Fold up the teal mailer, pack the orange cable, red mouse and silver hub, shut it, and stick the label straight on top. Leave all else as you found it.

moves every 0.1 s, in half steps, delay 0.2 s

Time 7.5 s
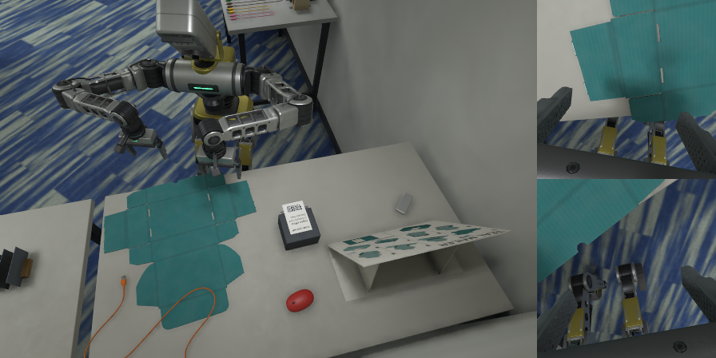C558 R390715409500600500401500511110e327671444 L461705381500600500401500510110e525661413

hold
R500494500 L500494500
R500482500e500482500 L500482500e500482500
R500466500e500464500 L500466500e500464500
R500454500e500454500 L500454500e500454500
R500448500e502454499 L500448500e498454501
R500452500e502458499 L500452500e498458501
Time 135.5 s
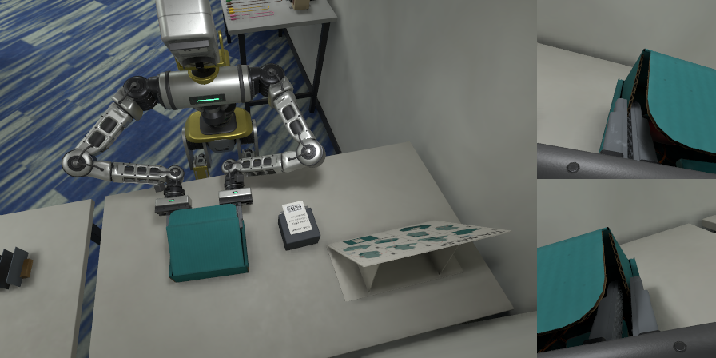C558 R424720331511514402401504489010e351686380 L477719339516514402401496483002e536687390

R499498506501500502500
R491494530502494506500
R479488552501490513496
R473488539506484520500e453466530
R469490511511480524493e444448539
R467492490512480526500e443444544
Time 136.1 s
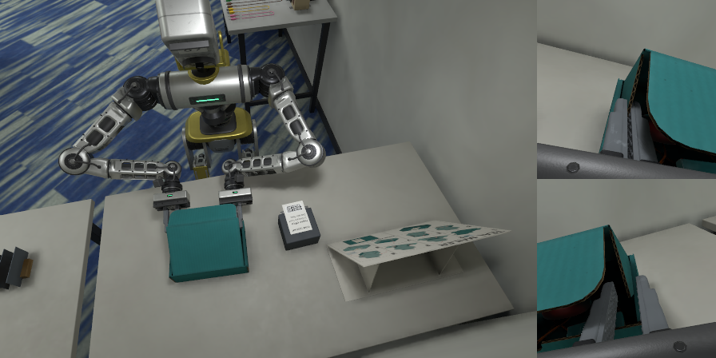C558 R422718337514515402401499486020e347685383 L477719339516514402401496484002e536687390

R469492485512480526497e448448548
R475490480512478526500
R482488476514478525500
R492484469515478526500
R502482466513478527500
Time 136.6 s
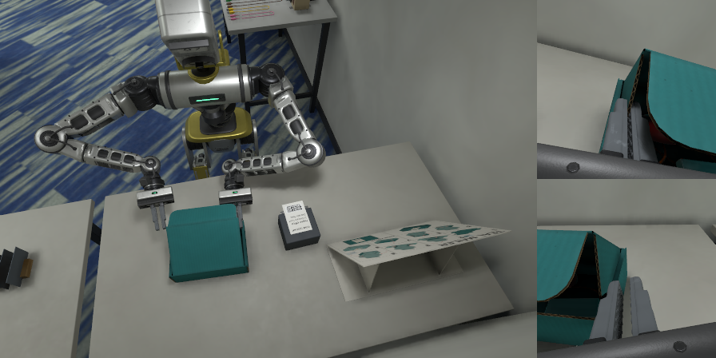C558 R414716336527530409408479466010e333671394 L477719339516514402401496484002e536686391

R506482465512478526500
R508482464512478526497
R507480462512480526500
R505482463515480526492e515458483
R505482463515478526500e520464480
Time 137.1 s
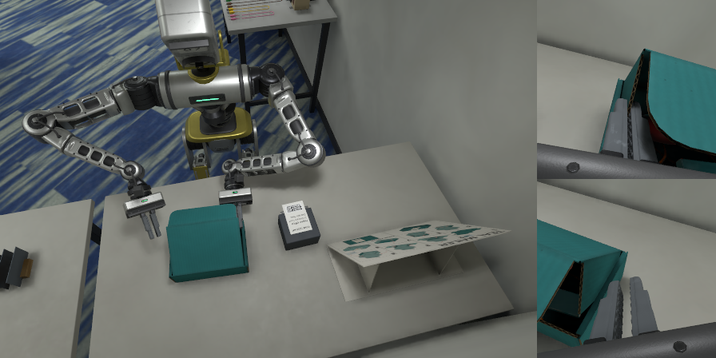C558 R414711327535548420425464445008e331661397 L477719339516514402401496484002e536686391

R505482463513478527500e525464476
R509486466513478527500e532464472
R514492467514478525500e537466469
R522500467514478525500e546470461
R527508468513478527500e555468457
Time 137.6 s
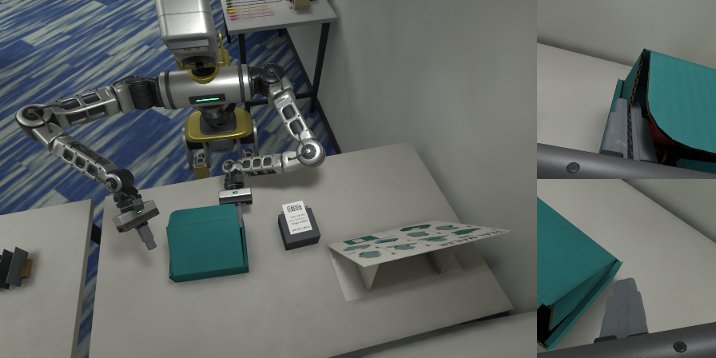C558 R415706317536566434448455427000e337650391 L477719339516514402401496484002e536687390

R533516469513478527500
R537522469512480526500
R540526469512480526500
R541526471513478527500
R541526471513478527500
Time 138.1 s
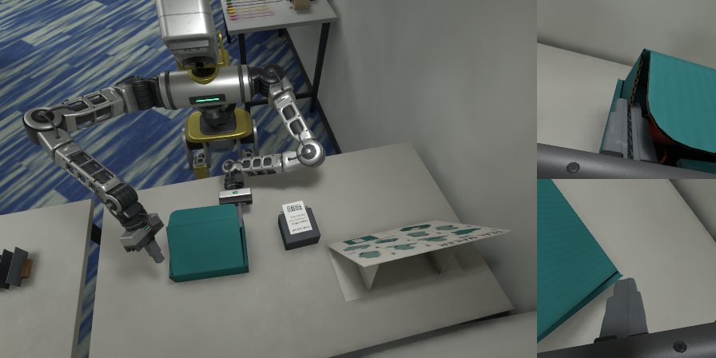C558 R423709308530581449474456414000e353643379 L477719339516514402401496484002e536687390

R541526471512478526500
R542528473511480524500
R544532479511482521500
R548542490508486516500
R550550503503490512500
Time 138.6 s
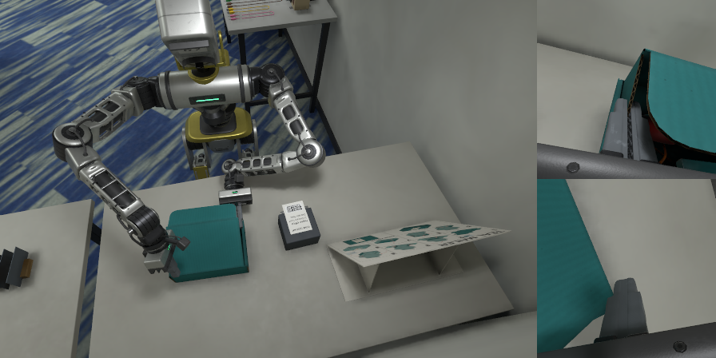C558 R434716300517592464502464407000e375647368 L477719339516514402401496483002e536687390

R536548512496496505500e536512493
R520538516493500500500
R508520512
hold
hold
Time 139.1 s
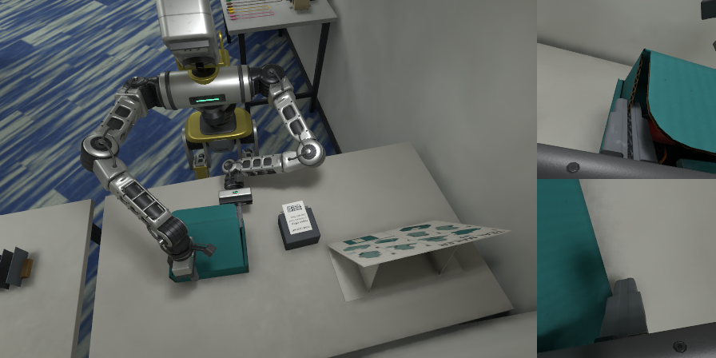C558 R445728301512594467513466407000e388653365 L477719339516514402401496484002e536687390

L500500500500500500520
hold
hold
hold
L500500504e499494498
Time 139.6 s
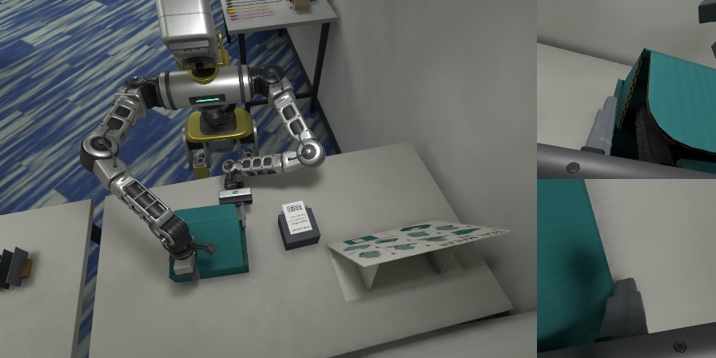C558 R445728302512594467513465407000e388653365 L477719339516514402401496484022e536687390

L505494533505502497500e508490502
L511484562510506493487e522486507
L529476555519504497500e543474515
L538466530529502500485e556460523
L525446513534500504500e544444517
L503428508532500505495e519442504
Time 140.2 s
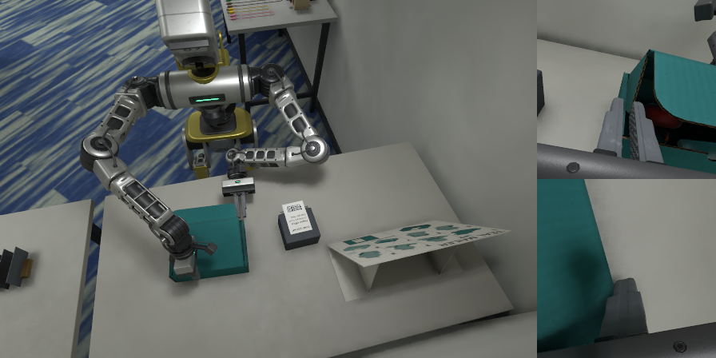C558 R445728302512594467513465407000e388653365 L480716349513521403401500486007e541683392

L474426505528500503500e490450485
L454438503525500503500e462458470
L428460499517500501500
L410482497510500501500
L403498494506500501500
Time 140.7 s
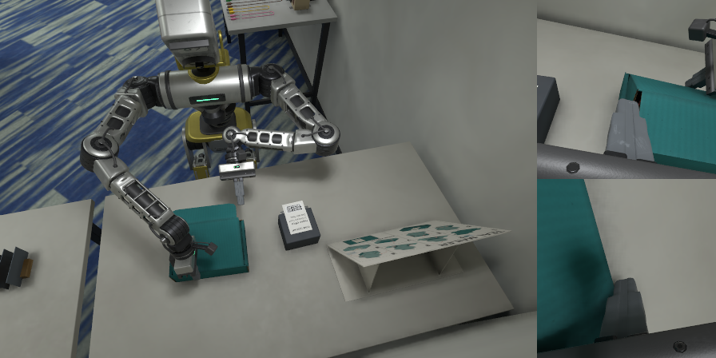C558 R445728302512594467513466407000e388653365 L479701351512546412401500487000e543669391

L407508493e403492468
L420514490503500501500e418474477
Re498500501 L430520488e431488485
L443526485e442508492
L452530486498500501500
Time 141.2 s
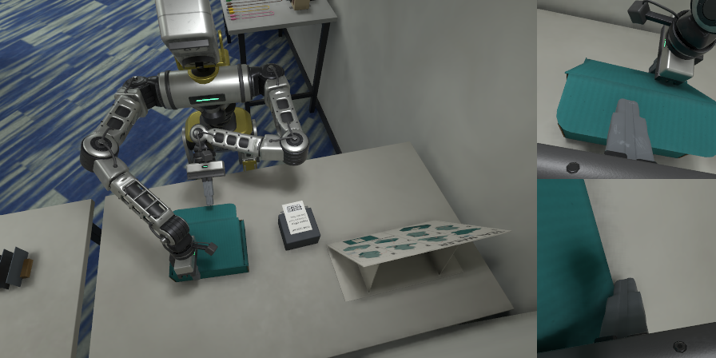C558 R445728302512594467513466407000e388653365 L454699349512553416401500486000e518667381

L473538491494500499500
L491544494490502499500
L501546490487502499500
L502546482484500498500
L505542478483500499500
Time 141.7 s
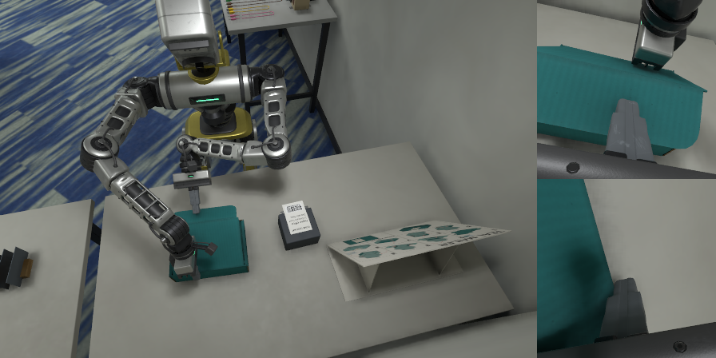C558 R445728302512594467513466407000e388652365 L444708346512550414401500486000e507671380

L503536479484500498500e494514502
L503522486492500498500e496504500
hold
hold
hold
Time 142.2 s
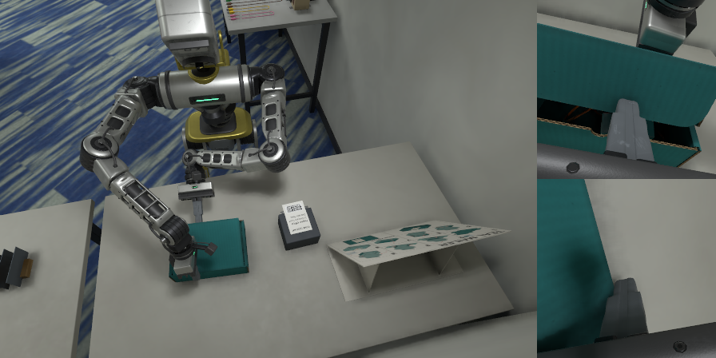C558 R445728302512593466512465407000e388652365 L444717342512538408401500487000e505676380

R498500501486500500500 L502506499497500499500
R498498501472500497500e474486505 L501514502494500499500
R500498500471500495500e470494505 L501520502492498498500
R500498500475500495500e473504503 L500520500489498498500
R500500500479500497500e479508501 L500518500489500498500
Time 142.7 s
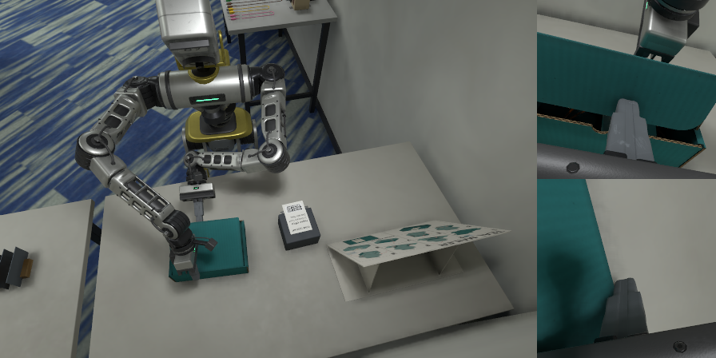C558 R445728301513588455512454412000e385651365 L444720342512535407401500487000e505677380

R500500500479500497500 L500510504490500499500
R500500500479500497500 L497502525
R501502502479500497500 L498494544
R500500500473500496500 L517490548e503500501
R500500500468500495500 L542490539497500499500e525492498
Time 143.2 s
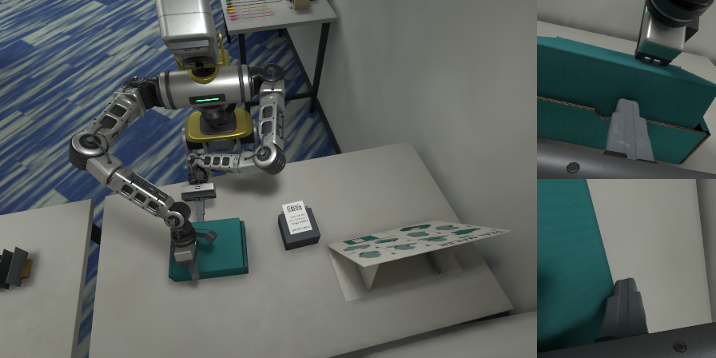C558 R445727301515578439511438423000e381651366 L444723347513528405401500487000e502681381

R500500500465500494500 L550492532e517466494
R502498499468498495500 L546492530e486424490
R502498499471498495500 L534492519e480424491
R500498500473500496500 L516498506500498500500e484464498
R500500500482500498500 L504502500500498500500
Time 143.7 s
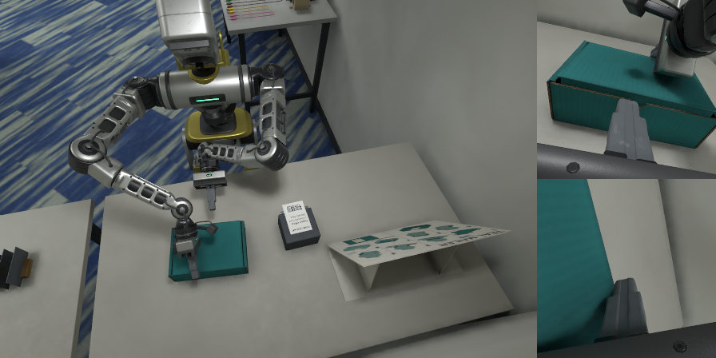C558 R445726301518558421508419442000e377656366 L454720357512526404401500487000e503673380

hold
R500510500496500498500
L499500498
hold
L501500497500500500510
R499502498507500500500 L523496492501502490507
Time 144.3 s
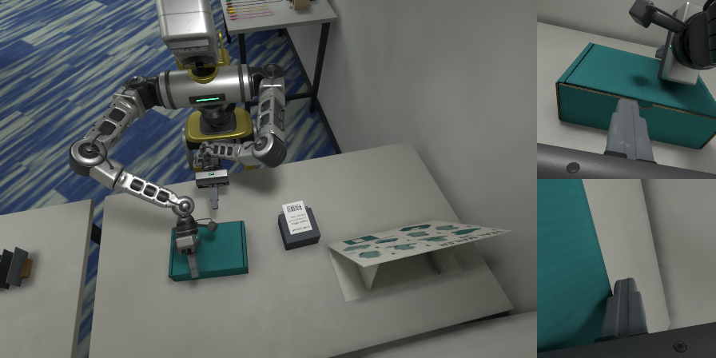C558 R445724301519550416507414450000e376659366 L455720357513526404401500486000e502668379

R500490496521500503500 L556492483503506475507
R498476497528500503500 L577488479504508466500
R498472501532498501500 L580488479505508463504e549438506
R493480504534496497500 L579488478505506463500e543438511
R490486507534496494500e487478509 L579488478505506463505e540442514
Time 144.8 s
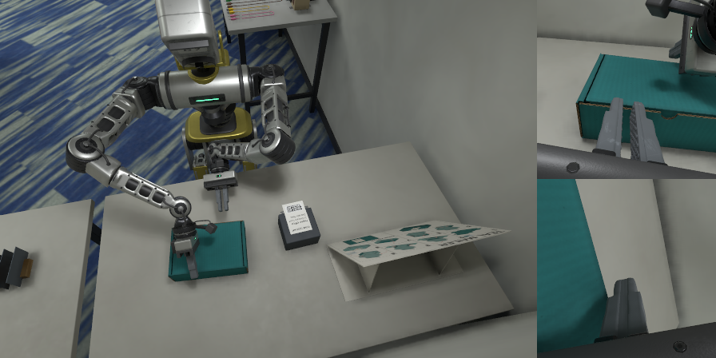C558 R445722301517562424509422438000e377653366 L465719354514525404402515490010e509662380

R488490508533496493500e481492508 L575490483505508463500e537450517
R489492509533496493500 L571494488505508463500e537460517
R489492512534494494500 L564498496505506463500e543480515
R487492513534494494500 L559500507505506463504e553498516
R489492512533494493500 L554504517505506463500e564524518
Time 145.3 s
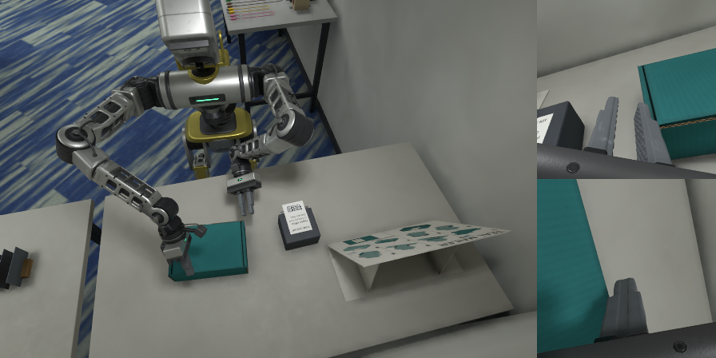C558 R442719303523582447508444417000e373647368 L486716349515525404412548498019e520647384

R489490512533494493500 L548508526503504465500e571542518
R487490513534494494500 L542512532503504465500e569556522
R487490513534494494500 L539514534504504462504e570558526
R489490512534494494500 L538514537504506462500e567556533
R489490512534496494500 L538514537505506463500e565556541
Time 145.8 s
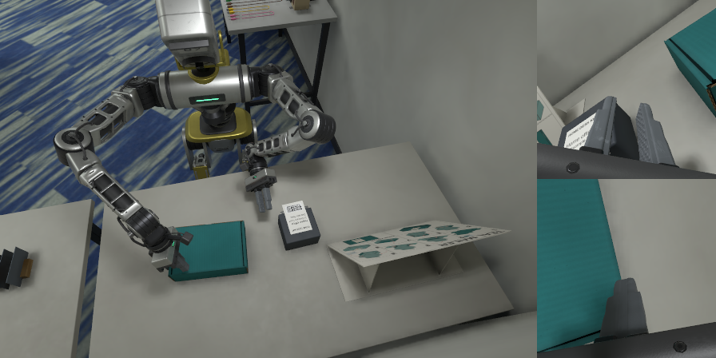C558 R439716306530592477511472404000e371651368 L500717355519523405434575505023e537654389

R492492510523496495500e516506495 L538514537505504463500e565552549
Re506504498 L540514536505504463503e561550558
L538512537505506463500e557546563
L538512537504506462500e555540567
L538514537504506462500e551536572
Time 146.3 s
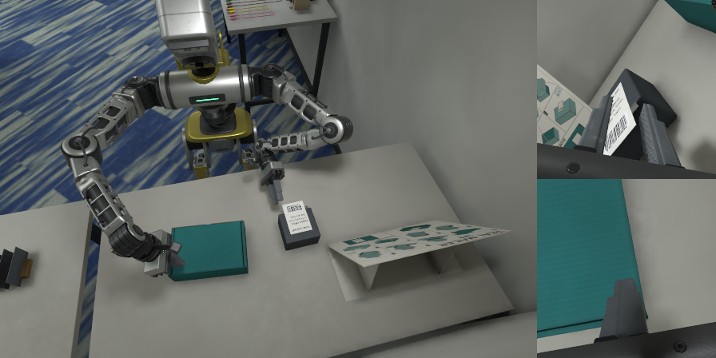C558 R436714308535594500514495401000e375654367 L510721365522521405464592512030e555669401

L537514535505506463500e546528575
L526508526503504475500e529516553
L511504510501502490503e514506525
hold
hold
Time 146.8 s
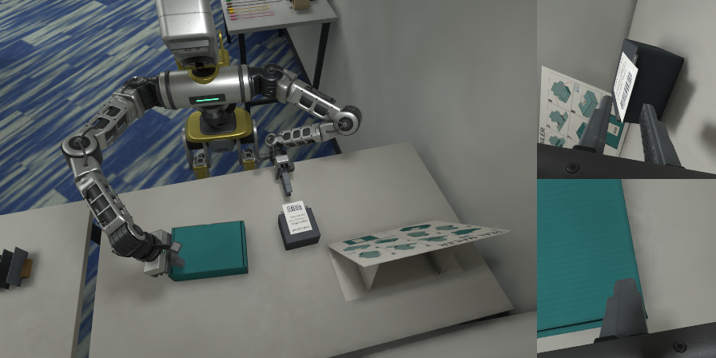C558 R436714308535594500514494401000e375654367 L520724374523517404495598517030e568677418

R500498500
hold
hold
L504504483500500500497e503502508
L507506467500500500495e508502516
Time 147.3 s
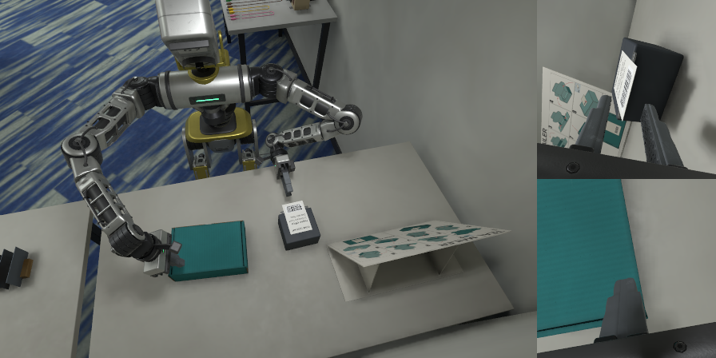C558 R436714308535594500514494401000e375654367 L520724374523517404496598517033e568677419

L512508459e509504521
L511508462e506504517
L508506471e504502509
L502504482e503506508
L502502492
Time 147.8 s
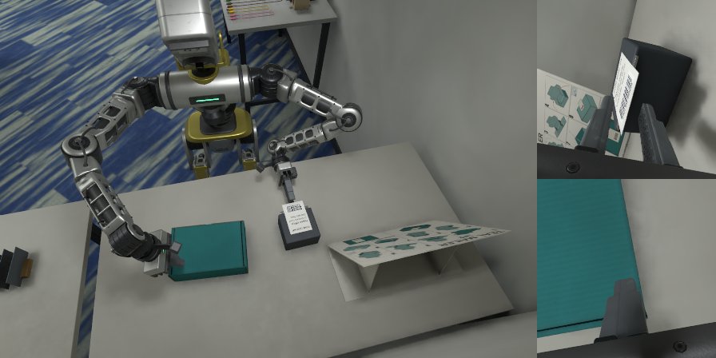C558 R436713308535594500514494401000e375654367 L522726366523517404496599517028e570677423

hold
hold
L500500500500500500472
hold
hold
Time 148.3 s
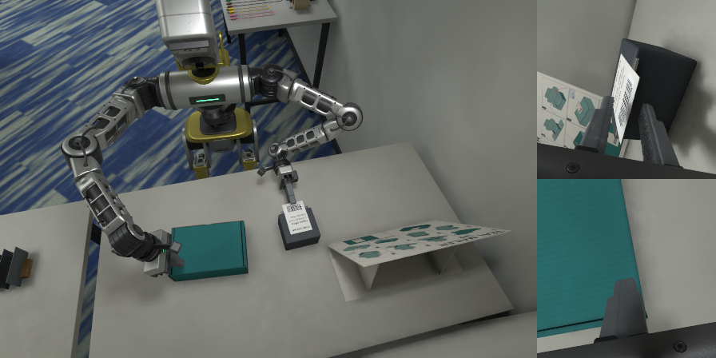C558 R436714308535594500514494401000e375654367 L522727364523517404496598517028e570678424

hold
hold
hold
L499492498e505498511
L501476497e512494526
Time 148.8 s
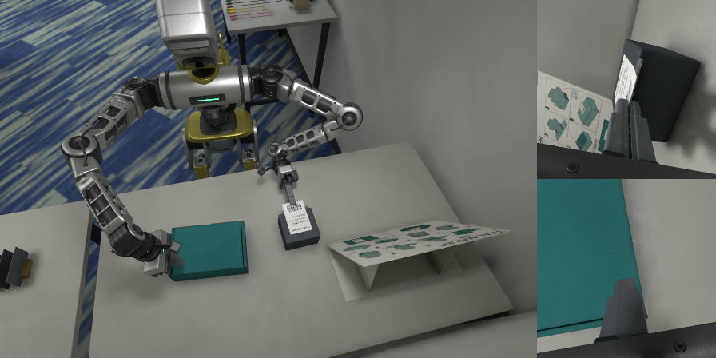C558 R436714308535594499514494401000e375654367 L523726364523516404496599515000e570678424

L500458493e513496535
L498452489e512492530
L490452478502502499500
L481454460503504501500
L467462438503506501500
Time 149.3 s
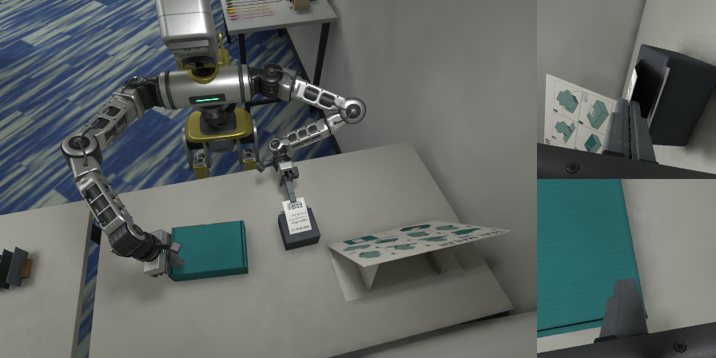C558 R436714308535594500514494401000e375654367 L522718362523518404496598517000e573677430

L456470424503506501500
L443476423506506501500
L434480428508506502500e456484421
L424486445508506502500e448484419
L414490463510506501500
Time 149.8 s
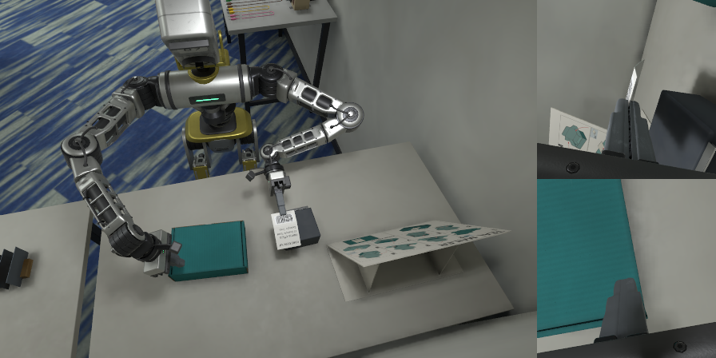C558 R436714308535594500514494401000e375654367 L511708344518522404496598521000e568673418

L404494481513504501500
L395496492513504501500
L392498499513504501500e413506432
L391498501514504503500e408496438
L391496501512502504500e402490444
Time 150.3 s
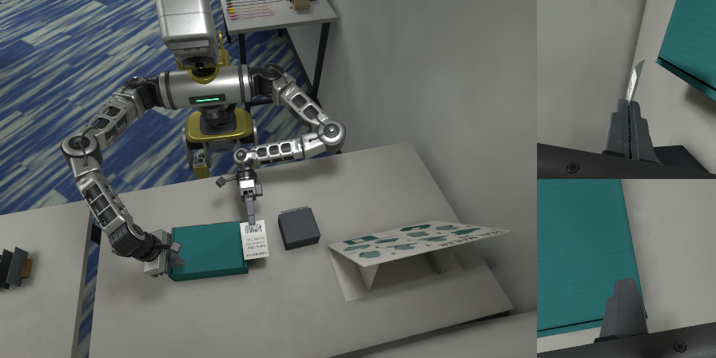C558 R436714308535594500514494401000e375654367 L485706336514532406496595532000e550672397

L391498501513502501500e399496454
L396500501513504501500e402502466
L403504501511504502500
L425516501508502502500
L446530502506502501500
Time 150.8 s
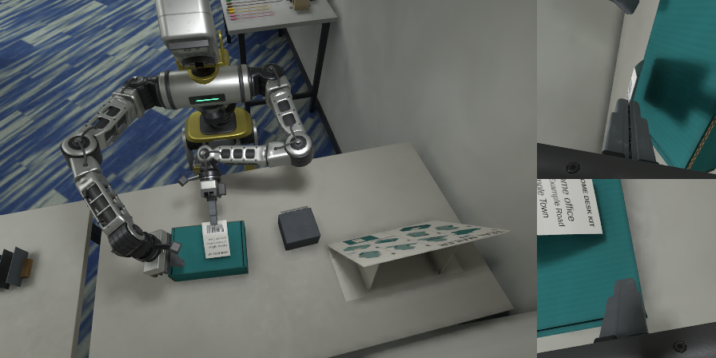C558 R436713308535594500514494401000e375654367 L456706336511543410495590543000e524671383

L471542500503502501500
L490552499
L499558498
L500556500
L500534500
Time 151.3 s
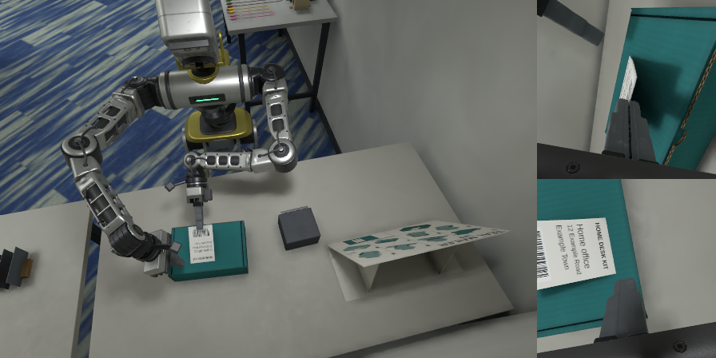C558 R436714308535594500514494401000e375654367 L446716336510547412495588546000e512677381

hold
hold
hold
R535516518500502500500
R567534533500506500500
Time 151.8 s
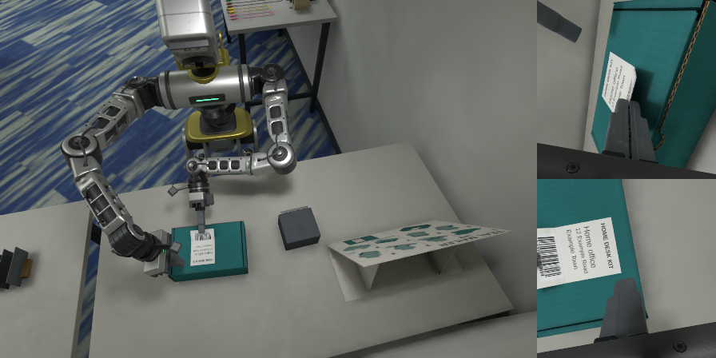C558 R436714308535594500514494401000e375654367 L446722336509546412495589546000e512682382

R564546532
R539550520
R518542510
R507528503
R500512500500502500500
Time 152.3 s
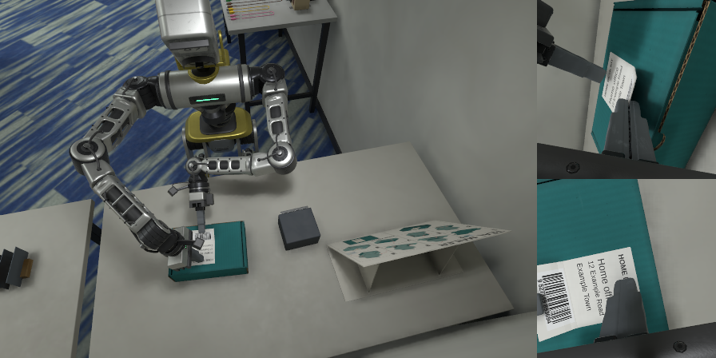C558 R448724315535594499511494401000e379657365 L446722336510547412495589546000e512682382

R500512500
hold
hold
L500500500500500500513
hold
hold
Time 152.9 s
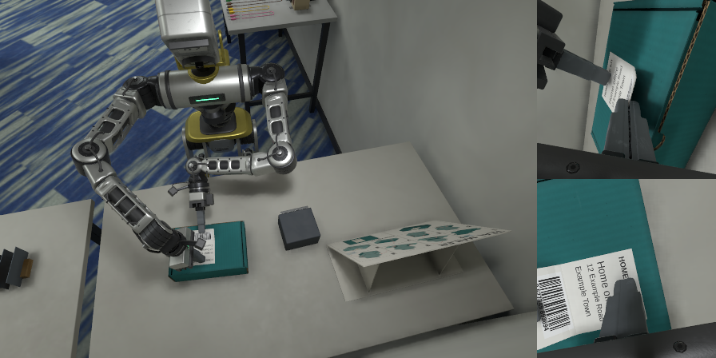C558 R449725315535594498510494401000e379658365 L446722336510547412495589546000e512682382

L499504503
L499502513e496494498
L496496531
L494498547500500500496
L495504551497500499500
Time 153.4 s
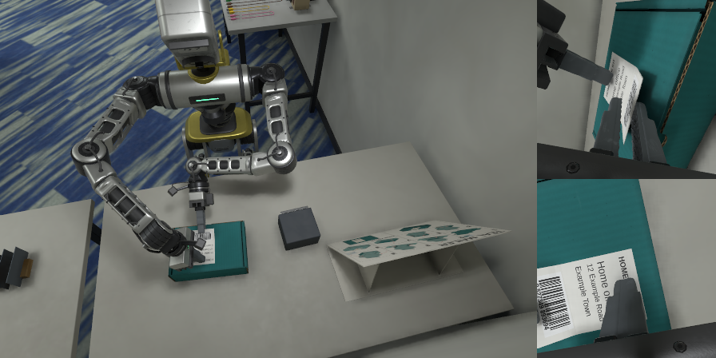C558 R449725315535594498510494401000e379658365 L446722337510546412495589546012e511681382

L496526545490500499489
L497548535482500498500
L498552516482500498500
L502538492490500499500
L502520482496500500500
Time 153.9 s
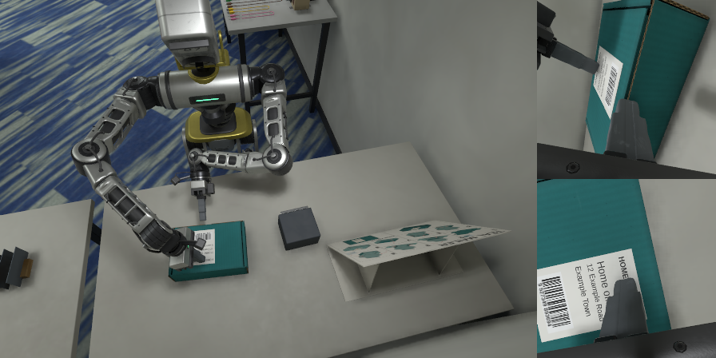C558 R449725315535594498510494401000e379659365 L445726349510539409496592539000e507686383

L503508486
hold
hold
hold
R498512523e488490503
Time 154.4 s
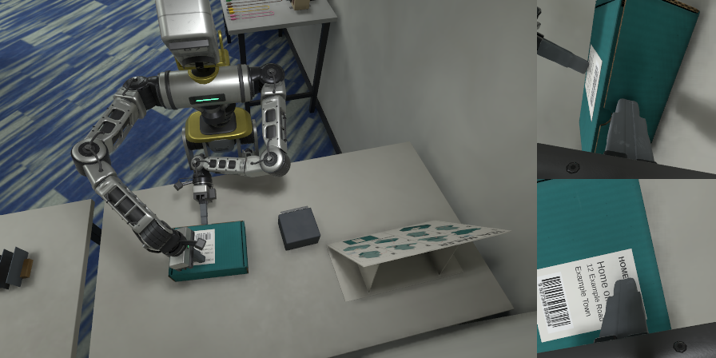C558 R449725315535594498510494401000e379659365 L445732347510534406496594534000e506689383

R496514545 Le496494498
R491514560 L500500500
R491516568506498501500
R493516566
R494518568
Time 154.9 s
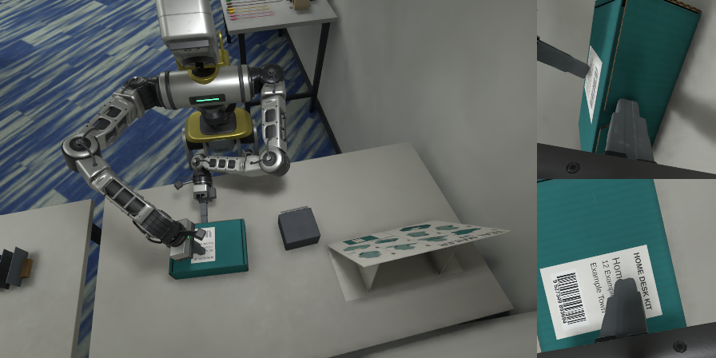C558 R448724322535593496510492401000e374655367 L445732348510534407496594534000e506689383

R492518569
R491518568
R494520549
hold
hold
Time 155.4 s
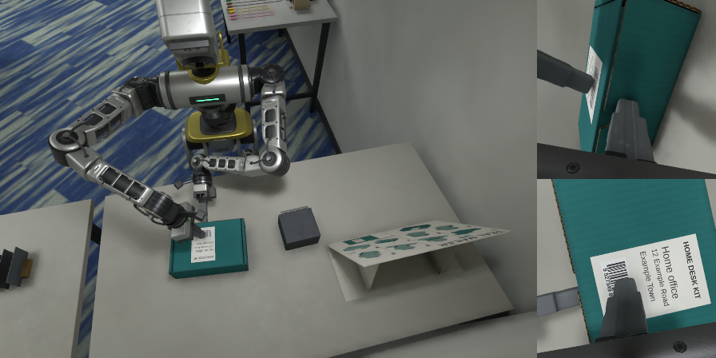C558 R446724335536593496510492401000e366652370 L445732348510535407496594534000e506689383

hold
R488488515507498503510e496484505 L521490517500498500513
R476460511507498503518 L543480544502498499526
R455444493 L562474548502500499500
R437454488500500500516 L575474535503500501512
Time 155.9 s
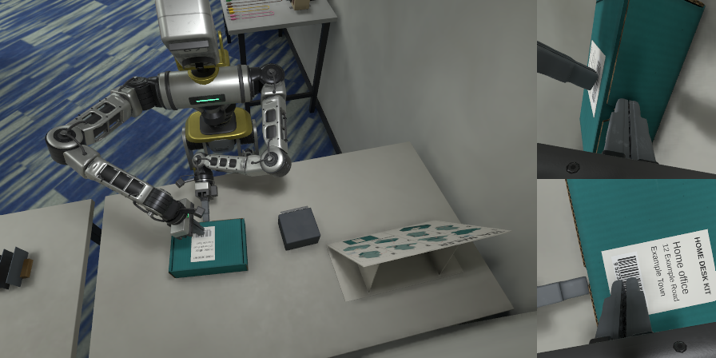C558 R445722338535594498511494401017e365651370 L448730351510535407496594535015e507689383

R425462484 L585474524506500501500e584468508
R421466485503500501516 L588472522506500501512e587462513
R419466486 L588472522504500500500e588464522
R424470485500500500500 L581474519504500500500e582464528
R453482490 L551484512504498500500
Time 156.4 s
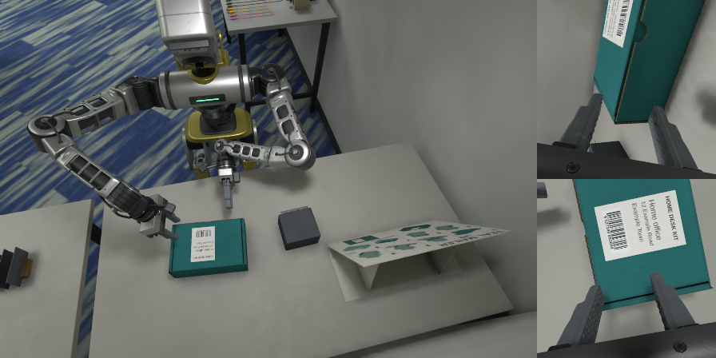C558 R426711334535594499511495401050e353648378 L469723360509539408495592539050e526682385

hold
hold
hold
R500500500 L500500500
hold
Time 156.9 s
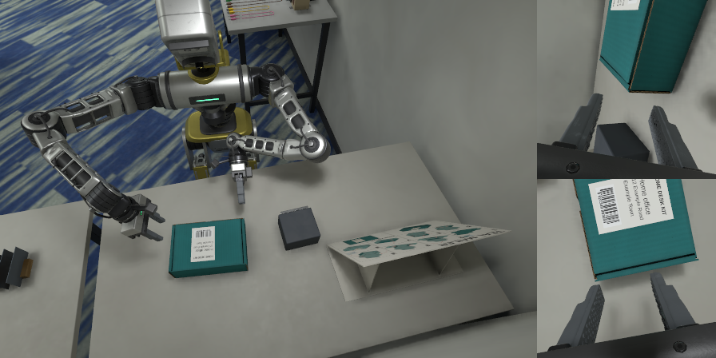C558 R418707332535594499511495401050e347648382 L478720362510541409496591541050e538677389

hold
hold
hold
hold
hold
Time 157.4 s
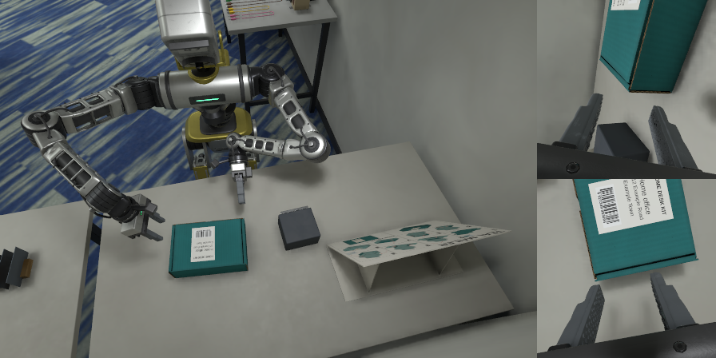C558 R418707332535594499511495401050e347648382 L478720362510541409496591541050e537677389

hold
hold
hold
hold
hold
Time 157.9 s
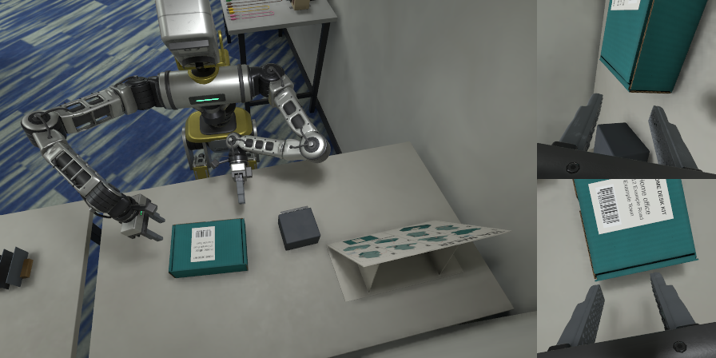C558 R418707332535594499511495401050e347648382 L478720362510541409496591541050e537677389

done
